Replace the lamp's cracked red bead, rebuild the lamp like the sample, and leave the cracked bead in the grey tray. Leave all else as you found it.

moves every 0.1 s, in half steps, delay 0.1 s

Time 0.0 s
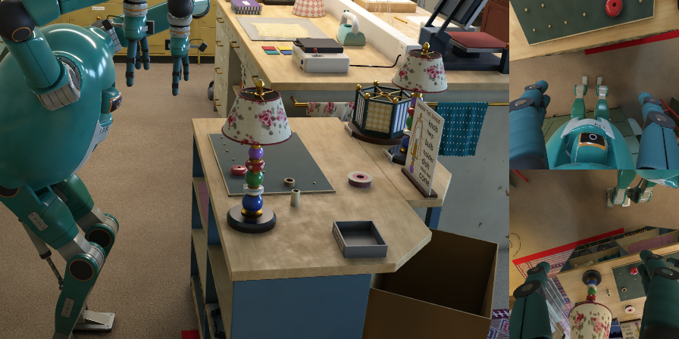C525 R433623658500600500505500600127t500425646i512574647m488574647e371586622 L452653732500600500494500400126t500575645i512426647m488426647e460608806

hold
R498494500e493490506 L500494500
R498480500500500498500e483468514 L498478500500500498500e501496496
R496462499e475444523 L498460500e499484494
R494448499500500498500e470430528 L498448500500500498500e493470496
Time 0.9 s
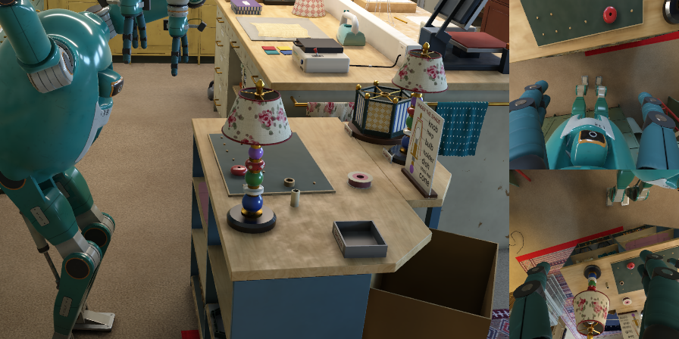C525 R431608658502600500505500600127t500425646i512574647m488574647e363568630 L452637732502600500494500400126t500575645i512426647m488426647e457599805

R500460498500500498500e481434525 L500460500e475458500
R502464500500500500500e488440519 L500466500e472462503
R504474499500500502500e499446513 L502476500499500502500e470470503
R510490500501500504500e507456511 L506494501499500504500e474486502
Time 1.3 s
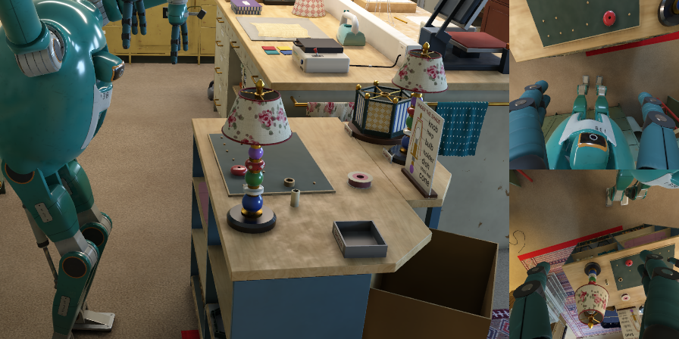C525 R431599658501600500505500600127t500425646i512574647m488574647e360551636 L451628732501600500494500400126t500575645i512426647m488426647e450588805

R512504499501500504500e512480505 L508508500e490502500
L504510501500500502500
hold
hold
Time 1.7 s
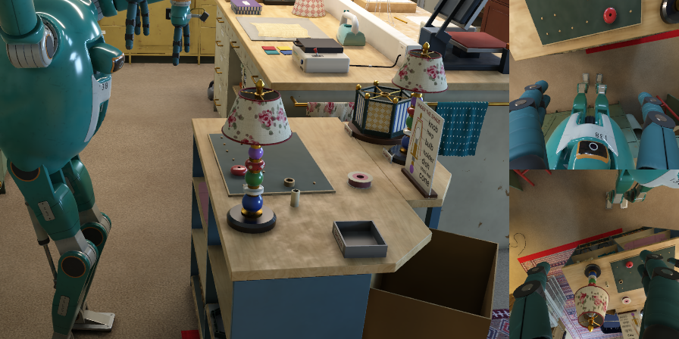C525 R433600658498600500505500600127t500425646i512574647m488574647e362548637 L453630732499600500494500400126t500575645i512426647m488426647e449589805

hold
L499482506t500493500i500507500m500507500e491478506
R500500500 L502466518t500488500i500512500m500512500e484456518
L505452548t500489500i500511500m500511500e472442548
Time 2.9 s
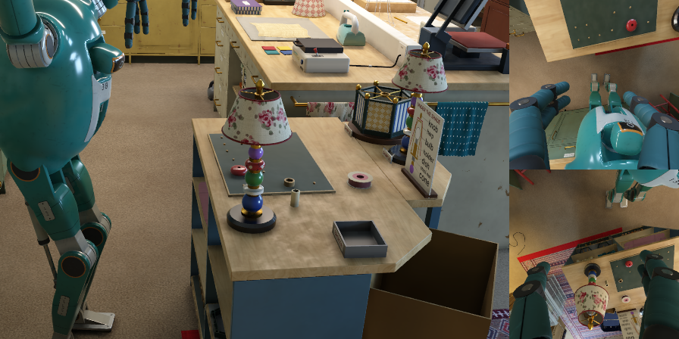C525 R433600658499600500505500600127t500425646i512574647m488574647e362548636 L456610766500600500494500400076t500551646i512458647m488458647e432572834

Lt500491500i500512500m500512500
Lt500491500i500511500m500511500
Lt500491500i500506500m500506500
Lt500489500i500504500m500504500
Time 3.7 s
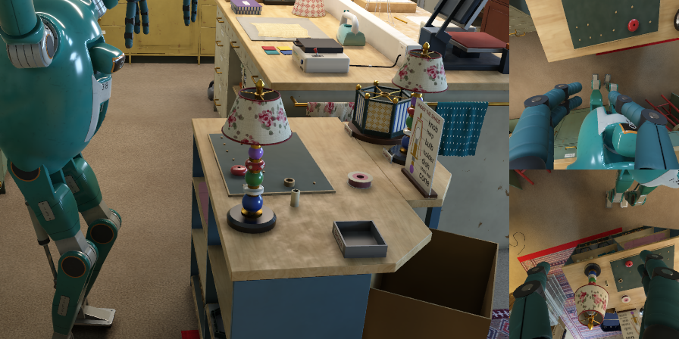C525 R433600658499600500505500600127t500425646i512574647m488574647e362548637 L456611766500600500494500400037t500529646i512476647m488476647e432573835

Li500498500m500498500 B502497500
L500500500 B504493499
B506490499
B507487499
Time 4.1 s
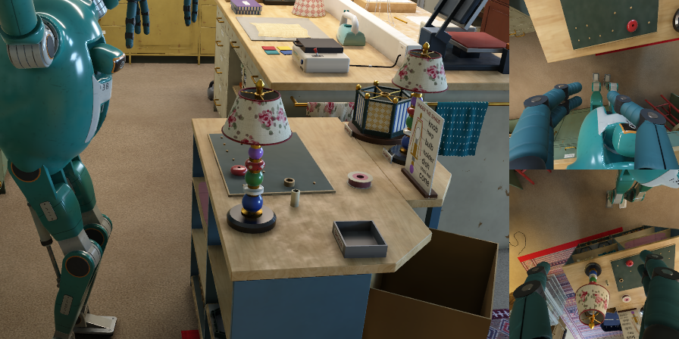C525 R433599656500600500505500600127t500425646i512574647m488574647e362548635 L457611765500600500493500400037t500528646i512474647m488474647e433573833

B509484499
B511481498
B513478498
B514475498
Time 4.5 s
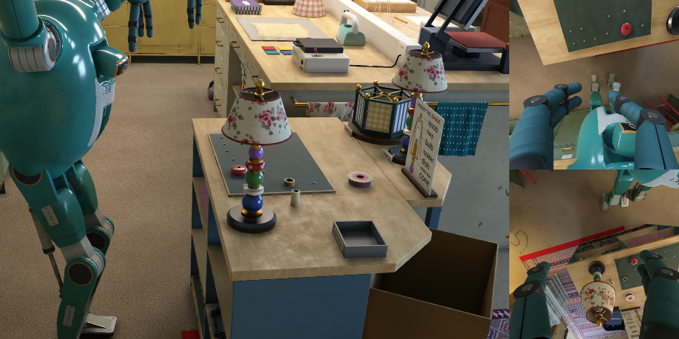C525 R437599648500600500505500600127t500425646i512574647m488574647e365548628 L461611756500600500493500400037t500528646i512474647m488474647e437573826

B515473498
B516471497
B518469497
B519467497
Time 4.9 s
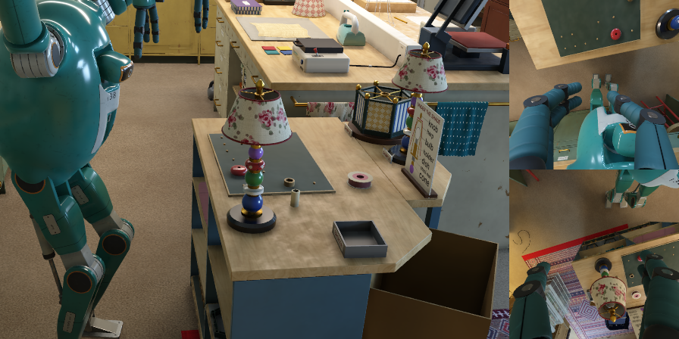C525 R442599635500600500506500600127t500425646i512574647m488574647e370548616 L467611743500600500492500400037t500528646i512474647m488474647e443573814

B520465497
B521464497
B522463497
B522462497
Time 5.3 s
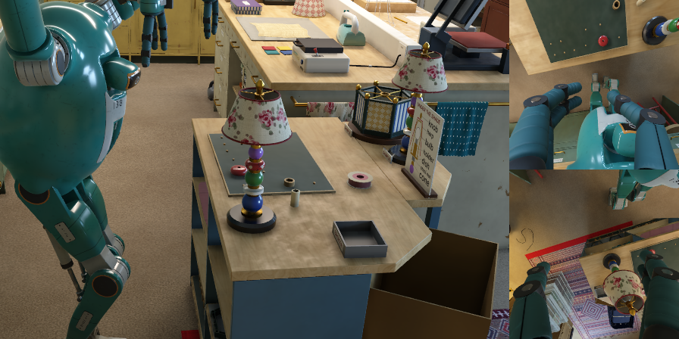C525 R450600619500600500507500600127t500425646i512574647m488574647e377548601 L475611726500600500491500400037t500528646i512474647m488474647e452573797

B522461496
B522461496
B522461496
B523461497
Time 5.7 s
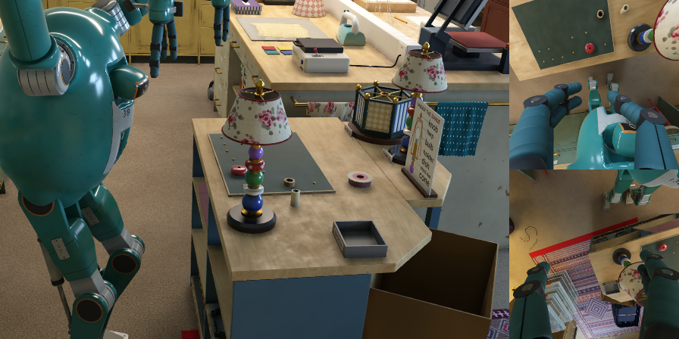C525 R457600600500600500508500600127t500425646i512574647m488574647e384548583 L484611707500600500490500400037t500528646i512474647m488474647e461573779

B523461497
B522461497
B521462497
B521464497
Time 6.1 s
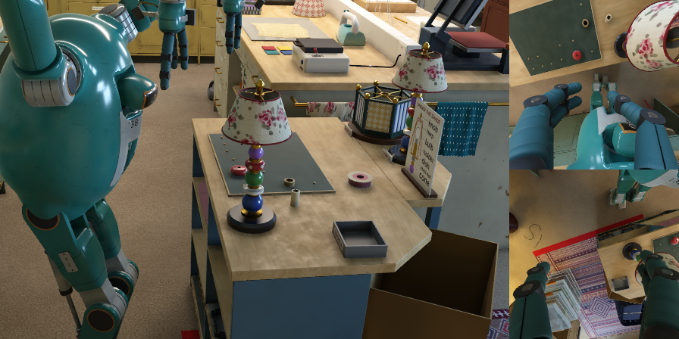C525 R465600582499600500509500600127t500425646i512574647m488574647e392548565 L493611689500600500489500401037t500528646i512474647m488474647e470573760

B520465497
B519467497
B518469497
B517471497
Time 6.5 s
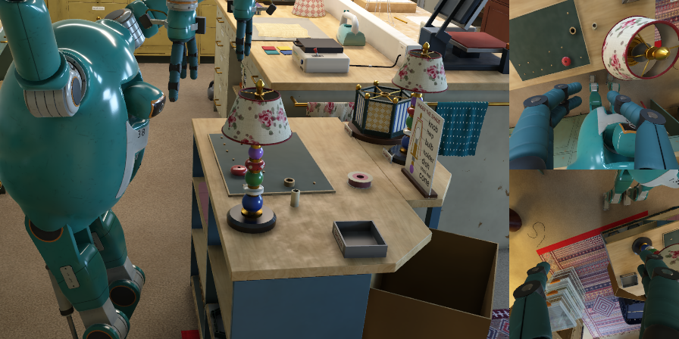C525 R471600565499600500510500599127t500425646i512574647m488574647e398548549 L500611672500600500488500401037t500528646i512474647m488474647e478573744

B515473497
B514475498
B513478498
B511481498
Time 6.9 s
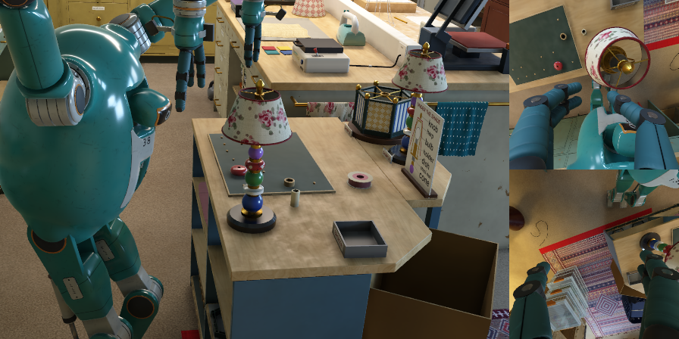C525 R475600552500600500511500599127t500425646i512574647m488574647e403548537 L505611659500600500488500401037t500528646i512474647m488474647e485573730

B509484499
B507487499
B506490499
B504493499
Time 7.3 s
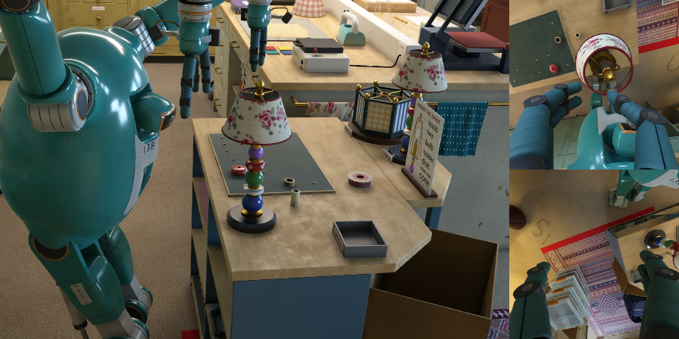C525 R478600545499600500511500599127t500425646i512574647m488574647e405548529 L508611652500600500487500401037t500528646i512474647m488474647e488573722

B502496500
hold
hold
E501500
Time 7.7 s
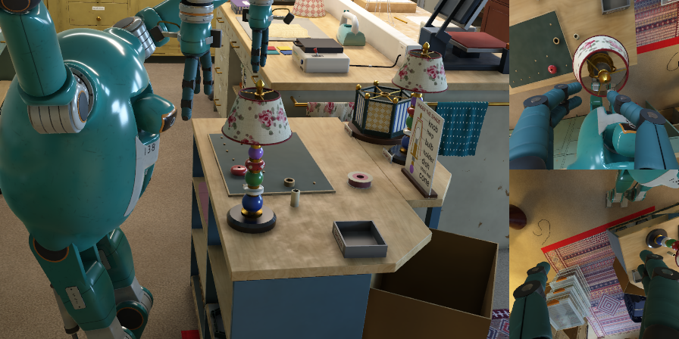C525 R479600544499600500511500599127t500425646i512574647m488574647e406548527 L509611650500600500487500401037t500528646i512474647m488474647e489573720

E516498
E544495
E578491
E605488
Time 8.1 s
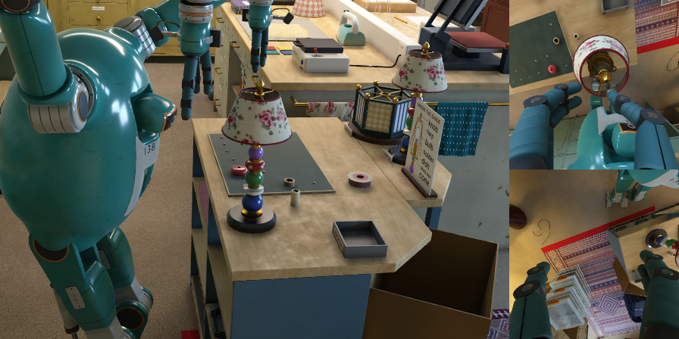C525 R479600544499600500511500599127t500425646i512574647m488574647e406548527 L509611650500600500487500401037t500528646i512474647m488474647e489573720

E619486
E616487
E595489
E560493
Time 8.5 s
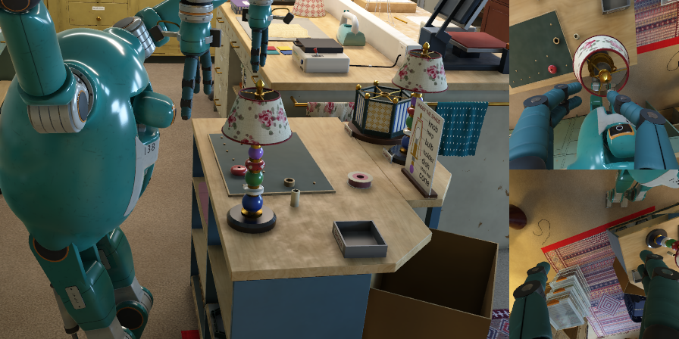C525 R479600544500600500511500599127t500425646i512574647m488574647e406548527 L509611650500600500487500401037t500528646i512474647m488474647e489573720

hold
hold
hold
hold
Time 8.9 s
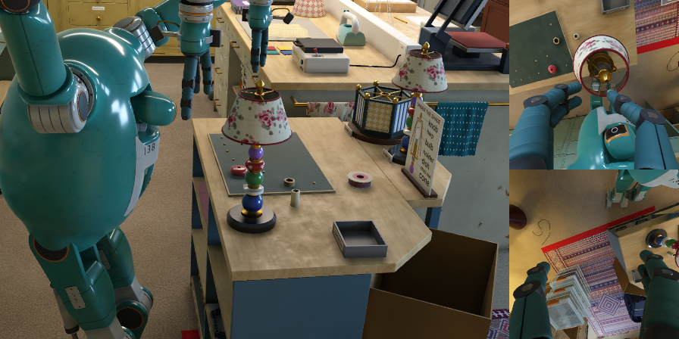C525 R479600544500600500511500599127t500425646i512574647m488574647e406548527 L509611650500600500487500401037t500528646i512474647m488474647e489573720

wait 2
L505500489
L510500478
L513500473
L514500476
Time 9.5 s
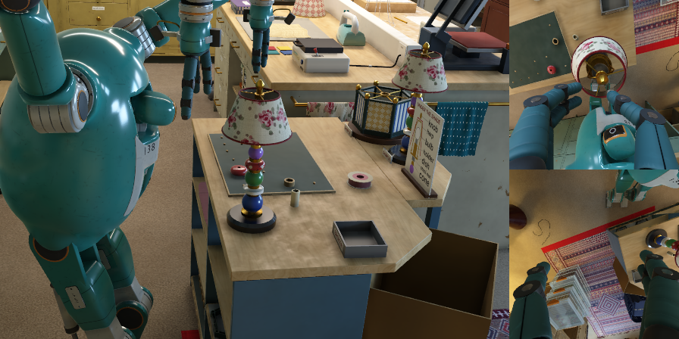C525 R478599544500600500511500599127t500425646i512574647m488574647e406548527 L510611648500600500487500401037t500528646i512474647m488474647e490573718

L508500484
L503500495
hold
hold
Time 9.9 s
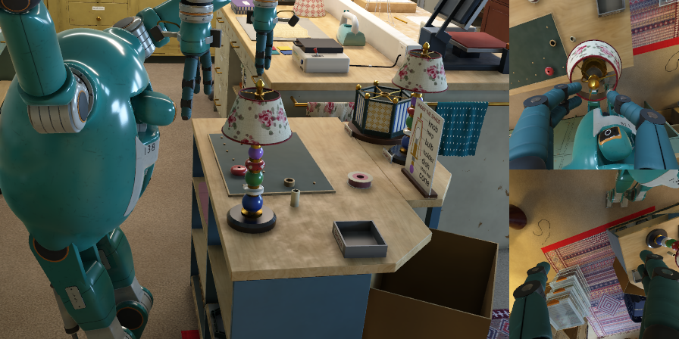C525 R479600544500600500511500599127t500425646i512574647m488574647e406548527 L512611644500600500487500401037t500528646i512474647m488474647e492572714

hold
L500514500
L501528503
L501542503
L500548500
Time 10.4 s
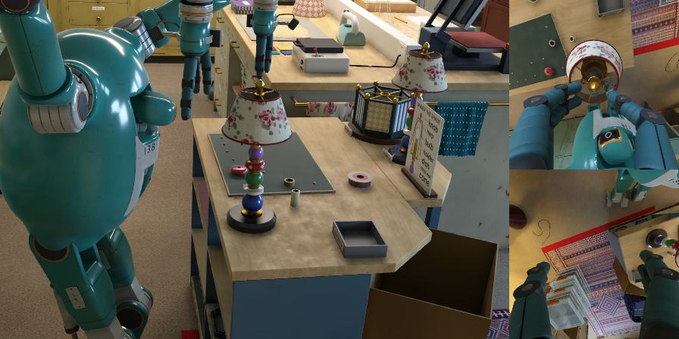C525 R478600544500600500511500599127t500425646i512574647m488574647e406548527 L512614645500600500487500401037t500528646i512474647m488474647e492574715

L500544500
L500532500t500495500i500504500m500504500
L500516500t500494500i500505500m500505500
Lt500494500i500505500m500505500
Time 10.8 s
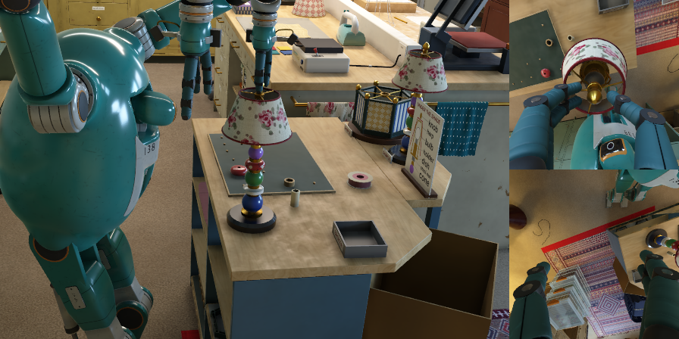C525 R479600544500600500511500599127t500425646i512574647m488574647e406548527 L512623645500600500487500401035t500527646i512475647m488475647e494578717

L500500500t500494500i500505500m500505500
Lt500494500i500505500m500505500
Lt500494500i500505500m500505500
Lt500499500i500505500m500505500
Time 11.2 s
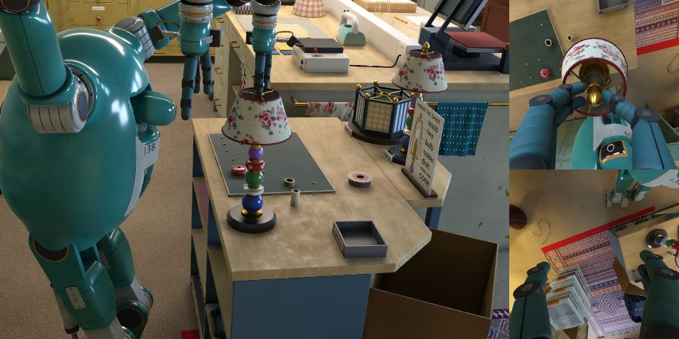C525 R478600544500600500511500599127t500425646i512574647m488574647e406548527 L512623645500600500487500401021t500519646i512481647m488481647e494578717

Li500505500m500505500
Li500505500m500505500
Lt500500499i500505500m500506500
Li500505500m500501500
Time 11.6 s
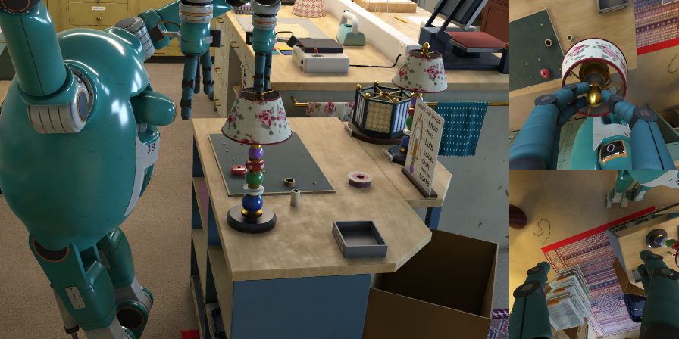C525 R479600544500600500511500599127t500425646i512574647m488574647e406548527 L512623645500600500487500401015t500519646i512487647m488486647e494578717

Li500505500
Li500501499m500502499
Lt500494498i500503498m500506498
Lt500489496i500507496m500509496
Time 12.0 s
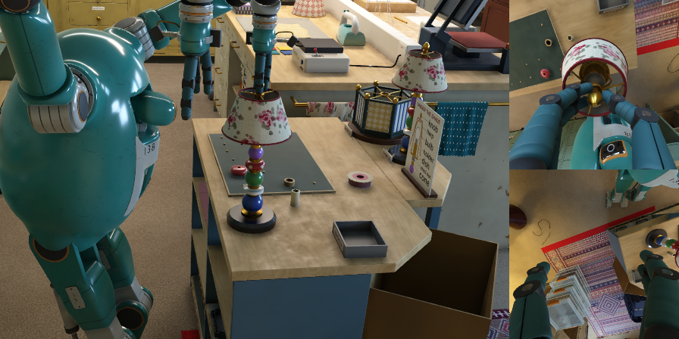C525 R479600544499600500511500599127t500425646i512574647m488574647e406548527 L512623645500600500487500401014t500519646i512490647m488487647e494578717

Li500507497m500508497
Lm500508497
hold
Lm500507498
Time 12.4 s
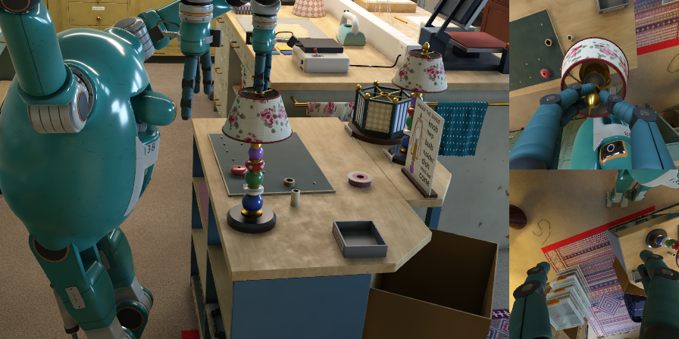C525 R479599544500600500511500599127t500425646i512574647m488574647e406548527 L512624645500600500487500401006t500514644i512494645m488490646e494578717

hold
hold
hold
hold
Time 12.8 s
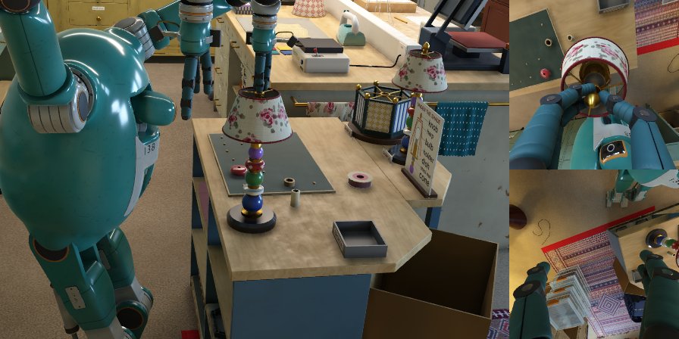C525 R479599544500600500511500599127t500425646i512574647m488574647e406548527 L512624645500600500487500401006t500514644i512494645m488490646e494578717

hold
L501498498
hold
hold
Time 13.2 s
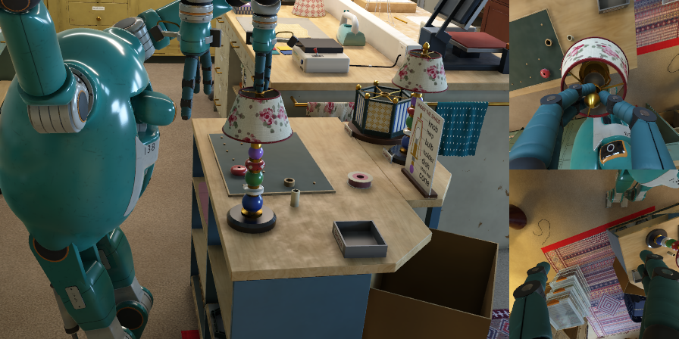C525 R479600544500600500511500599127t500425646i512574647m488574647e406548527 L512623645500600500487500401006t500514644i512494645m488490647e494578717

Lt500494498i500503499m500508497
hold
hold
L500490500
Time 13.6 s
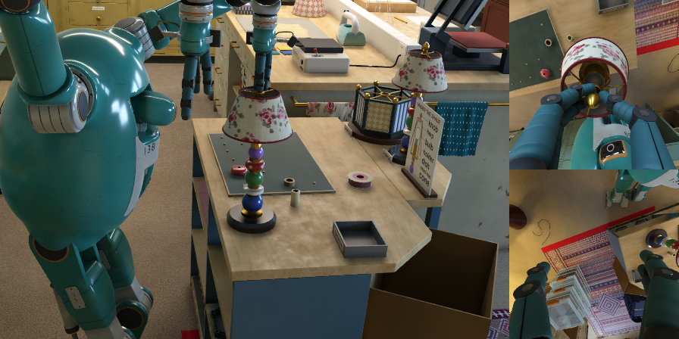C525 R479600544500600500511500599127t500425646i512574647m488574647e406548527 L512623645500600500487500401005t500514644i512494645m488490647e494578716

L500478500
L498462499
L498452499m500509496
L500444500
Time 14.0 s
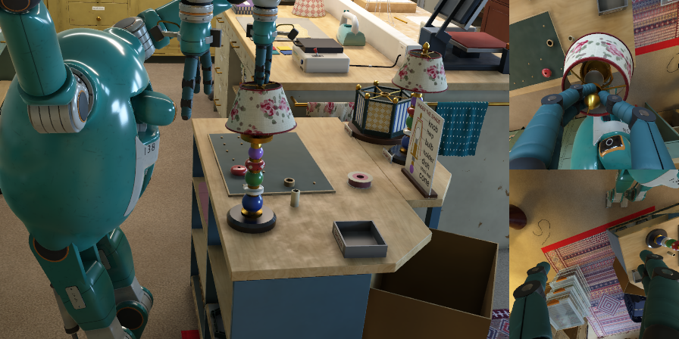C525 R479599544500600500511500599127t500425646i512574647m488574647e406548527 L512616645500600500487500401004t500514644i512495645m488490647e493575715

L500438500t500494498m500510496e488470488
L500436500t500492497i500503499e484464488
L499436502t500491497i500504499m500511495e475452488
L501444512m500512495e470454497
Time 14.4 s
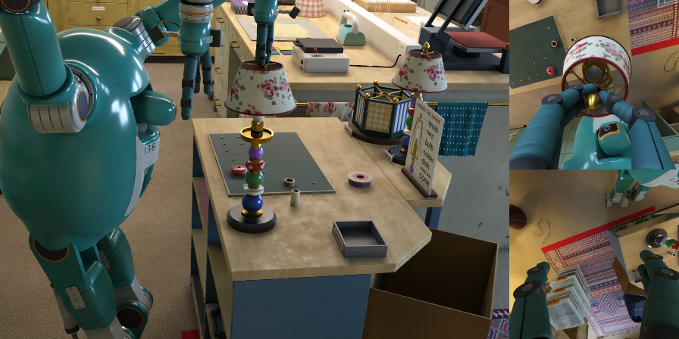C525 R479600544499600500511500599127t500425646i512574647m488574647e406548527 L512605645500600500487500401004t500513644i512495645m488490646e491570713

L505454527t500491496i500504498e471466511
L510474553t500490496m500513495e478490534
L514490578i500504498e475506557
L519500600e468508567
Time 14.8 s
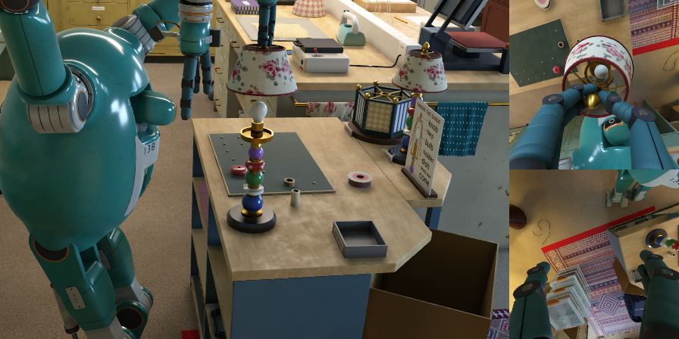C525 R478600544500600500511500599127t500425646i512574647m488574647e406548527 L513597653500600500487500401003t500513644i512496645m488490647e485563716

L519498611e457506573
L518506612e461514568
L519514611
L520532607
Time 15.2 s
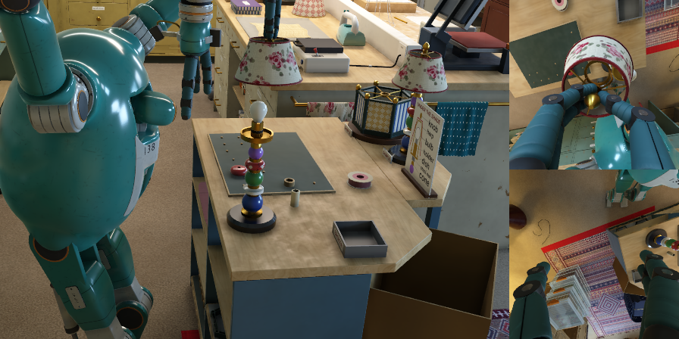C525 R478600544500600500511500599127t500425646i512574647m488574647e406548527 L518598676500600500487500401003t500513644i512496645m488490647e477566731

L518546602
L517558594
L515564591
L515568589
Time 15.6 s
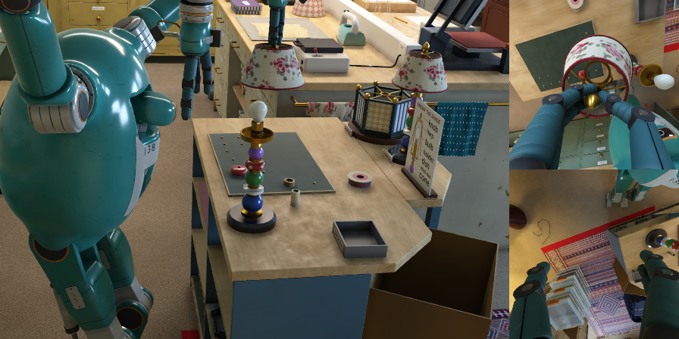C525 R479600544500600500511500599127t500425646i512574647m488574647e406549527 L522608698500600500487500401003t500513644i512496645m488490647e470574744

L515568589
L515568589e467524533
L515568591m500514494e467520528
L515568589
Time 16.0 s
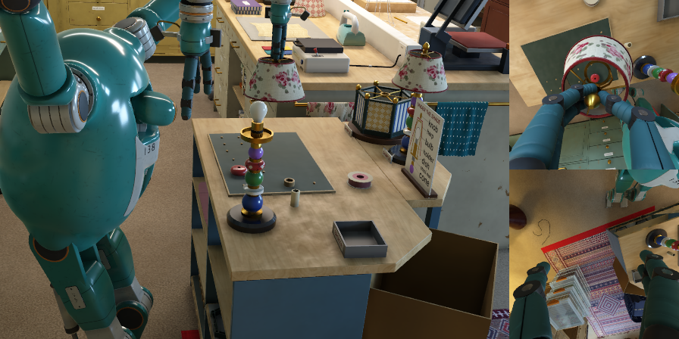C525 R479599544500600500511500599127t500425646i512574647m488574647e406548527 L525624718500600500487500401003t500513644i512496645m488491647e463581753

L515568589
L515568589
L517566590
L515568591
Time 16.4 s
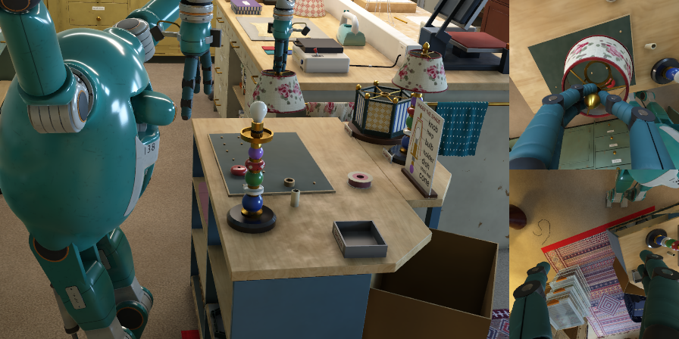C525 R479600544500600500511500599127t500425646i512574647m488574647e406548527 L529639737500600499487499401003t500513644i512496645m488491647e457586758

L515568591
L515566589
L516566587502500501500
L516568587
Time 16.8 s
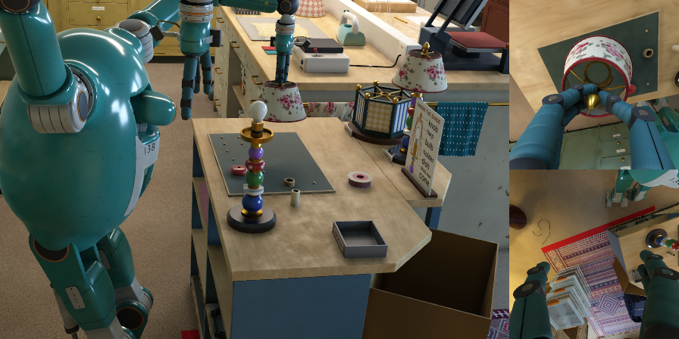C525 R478599544500600500511500599127t500425646i512574647m488574647e406548527 L533654757500600499487499401003t500513644i512496645m488491647e457590759

L514570584
L510568567
L507566545
L505566527
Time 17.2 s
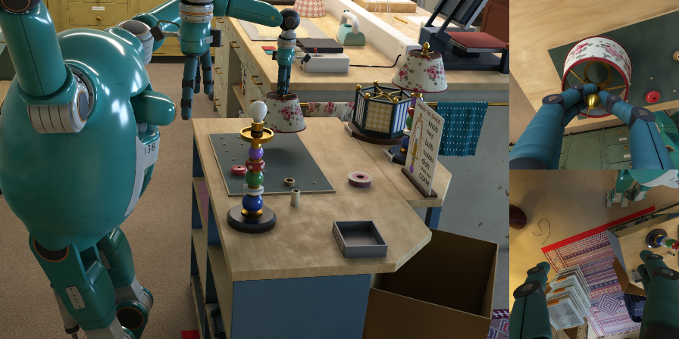C525 R479600544500600500511500599127t500425646i512574647m488574647e406548527 L536669773499600500487499401003t500513644i512496645m488491647e463596758

L502564514
L502550505
L502536501i500503499m500514493
L501518498
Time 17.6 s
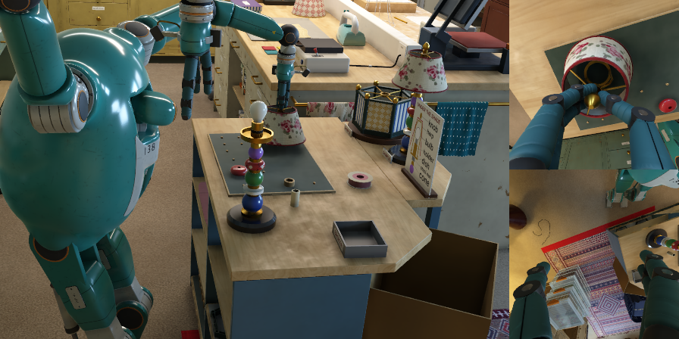C525 R479599544500600500511500599127t500425646i512574647m488574647e406548527 L536683776500600500487500401003t500513644i512496645m488491647e467603757

hold
hold
hold
hold
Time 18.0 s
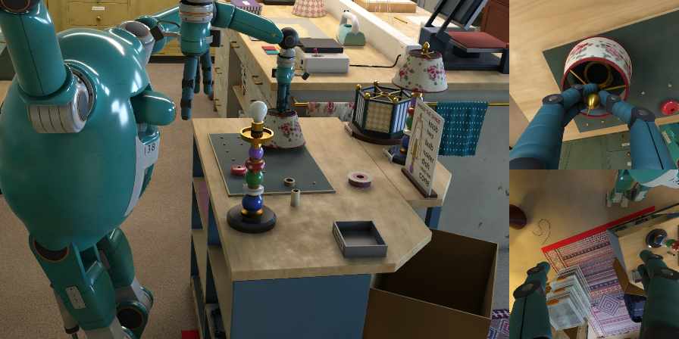C525 R479600544500600500511500599127t500425646i512574647m488574647e406548527 L536684776500600500487500401003t500513644i512496645m488491646e467603757

L499500502503500499500
L499504502507500499500e501490498
L498506499509500500500
L499506497511502501500
L498508499508500502500
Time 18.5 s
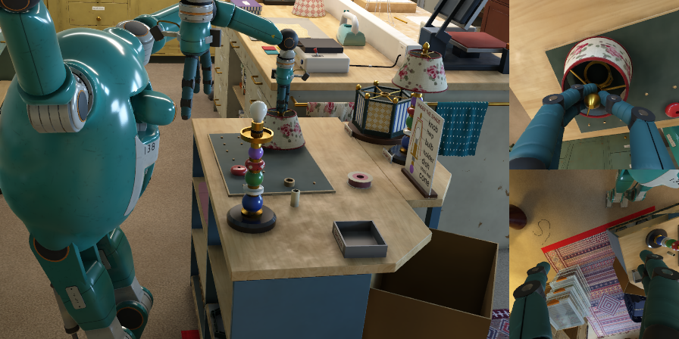C525 R478599544500600500511500599127t500425646i512574647m488574647e406548527 L536684776500600504487504401003t500513644i512496645m488491646e467602757

L501508498
L500508500502500501500
L499508502
L500498500500500500500
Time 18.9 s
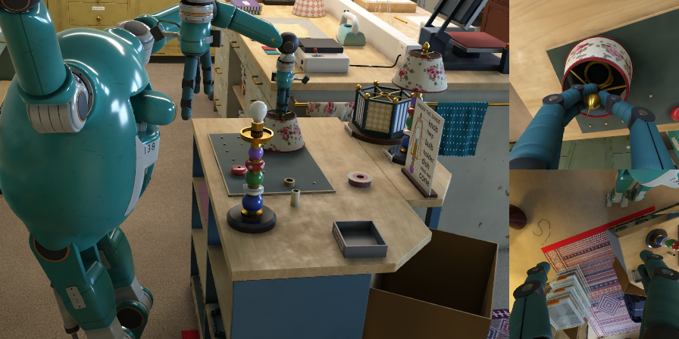C525 R479600544499600500511500599127t500425646i512574647m488574647e406548527 L536686776500600508487508401002t500513644i512496645m488491646e467602757

hold
hold
hold
hold
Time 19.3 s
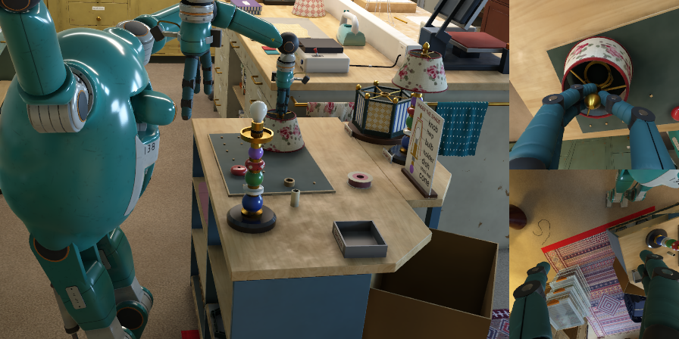C525 R479600544499600500511500599127t500425646i512574647m488574647e406548527 L536686776500600508487508401003t500513644i512495645m488491646e467602757

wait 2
L500500500t500494498i500503499m500509496
Lt500499500i500501500m500502500
Lt500501500i500499500m500499500
Lt500502500i500498500m500498500
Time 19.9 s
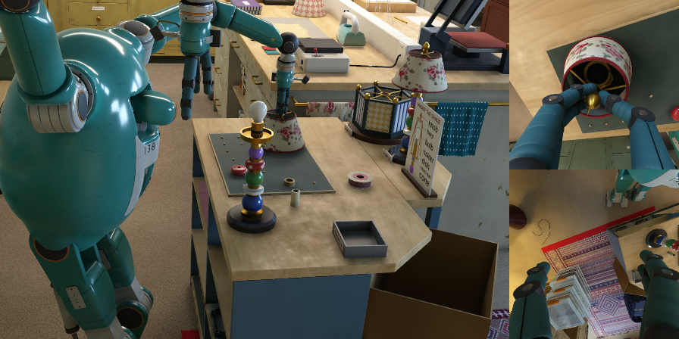C525 R479599544500600500511500599127t500425646i512574647m488574647e406548527 L536686776500600508487508401005t500514645i512495646m488490647e467602757

Lt500503499i500497499m500497499
Lt500505500i500492500m500493500
Lt500513500i500480500m500485499
Lt500509501i500478500m500485500
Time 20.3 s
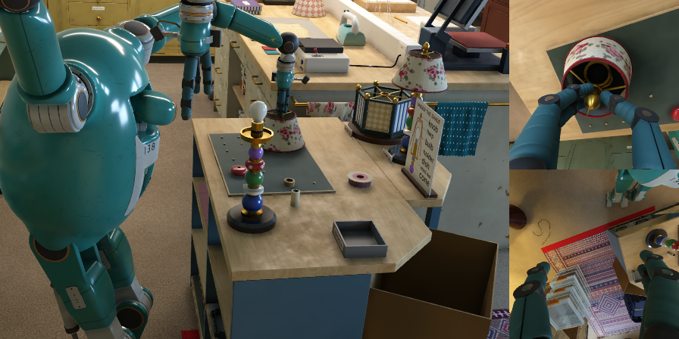C525 R479600544499600500511500599127t500425646i512574647m488574647e406548527 L536686776500600508487508401015t500518644i512489646m488485646e467602757

Li500485500m500492500
Li500496501
L500498500500502500500t500507501i500495501m500494501
L500488500500506500500t500511500i500492500m500490500
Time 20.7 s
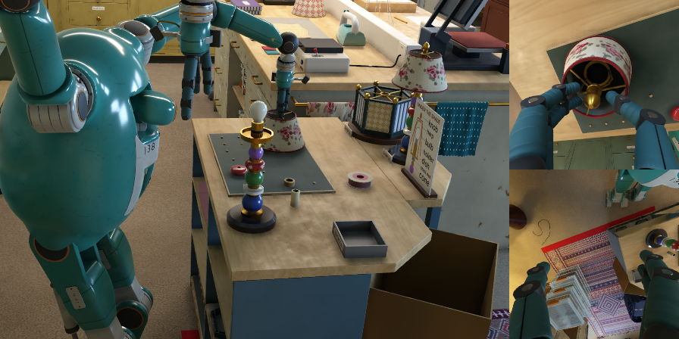C525 R479600544499600500511500599127t500425646i512574647m488574647e406548527 L536686776500600508487508401038t500527645i512472646m488473647e467602757

L500476500500510500500i500492500
L500462500499516502500
L498450495498524504500
L495444478498532504500
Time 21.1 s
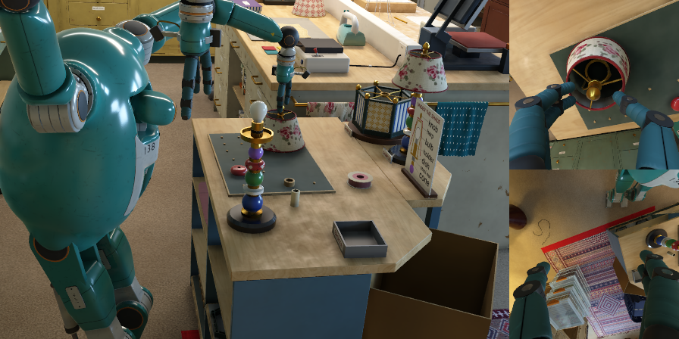C525 R478600544500600500511500599127t500425646i512574647m488574647e406548527 L536680776500600508477507403055t500537645i512465646m488465646e466600757

L491444454498540504500
L487448421498548504500
L482452397498554504500
L481452385498556504500
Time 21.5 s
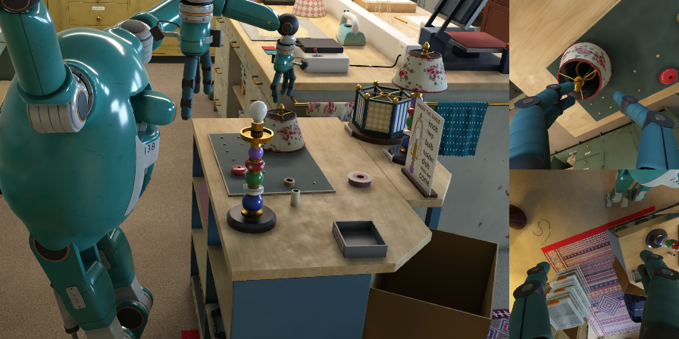C525 R478600544499600500511500599127t500425646i512574647m488574647e406548527 L534668763500600507447506415056t500537645i512464646m488464646e461595759

L481450385497558505500
L479452384496558505500
L479452384496558505500e509480491
L480450382497558505500
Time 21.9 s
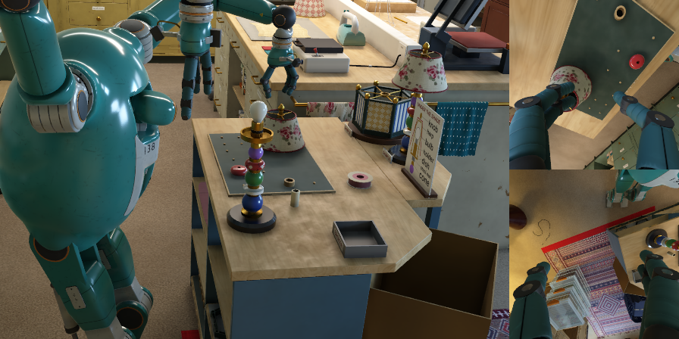C525 R479600544499600500511500599127t500425646i512574647m488574647e406548527 L529657738500600506416503446056t500537645i512464646m488464646e458591759

L480450382498558504500
L480452382496558503500
L480450382496558503500
L479452384496558505500
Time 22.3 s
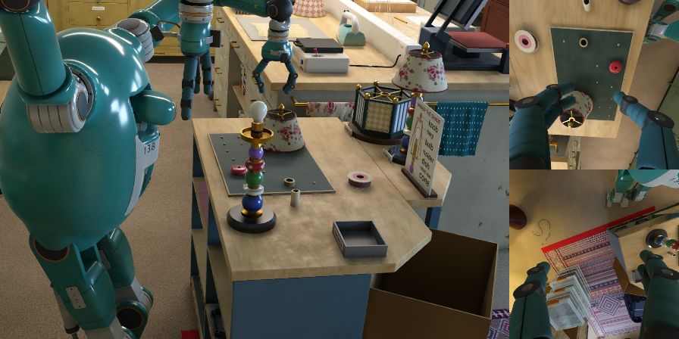C525 R479600544499600500511500599127t500425646i512574647m488574647e406548527 L524645709501600504400501493056t500537645i512464646m488464646e465587754

L479452384496558503500e549476457
L480450382496558503500e549472452
L480450382498558504500e555476444
L480454382496558503500e557478436
